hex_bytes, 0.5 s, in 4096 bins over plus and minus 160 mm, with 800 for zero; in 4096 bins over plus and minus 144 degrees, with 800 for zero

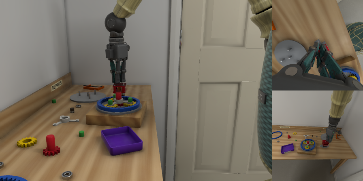R -76 202 984, 3 100 3, 66 0 -75, 7. Camera 295, 0 25 97, 100 0 0

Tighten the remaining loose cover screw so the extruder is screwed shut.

7C388D7FD7DA802AACFFF
